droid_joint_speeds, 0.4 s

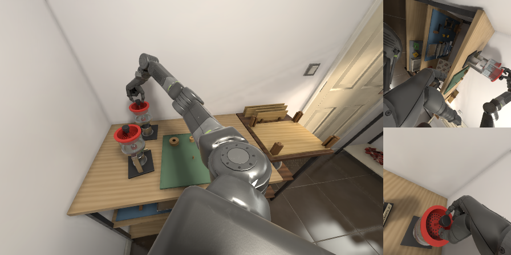R joints 79 47 -37 39 72 -81 -39, 598 -516 1125, 0 0 -100, 93 37 0, 24, tips 15 20 124, 15 74 125, 6 44 74, -10 40 66, -22 39 59. L joints -18 29 -13 115 100 -59 78, 257 46 950, -4 -91 41, -30 41 86, 96, tips 15 12 123, 21 -106 124, 4 -106 125, -13 -107 122, -28 -104 102. Torso joints 379. Base. Head -63 41. Camera 30 -77 1480, 35 -68 -65, -89 -46 0

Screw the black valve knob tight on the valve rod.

[-0.03, 0.02, 0.00, 0.07, -0.01, 0.02, 0.06, 0.83, 0.000, 0.014, 0.000, -0.001, -0.015, 0.000, 0.000, 0.000, 0.000, 0.000, 0.000, 0.000, 0.000, 0.000, 0.000, 0.00, 0.00, 0.00, 0.00, 0.00, 0.00, 0.00, 0.00, 0.000, 0.000, 0.000, 0.000, 0.000, 0.000, 0.000, 0.000, 0.000, 0.000, 0.000, 0.000, 0.000, 0.000, 0.000, 0.000, 0.000, 0.000, 0.000, 0.00, 0.00]
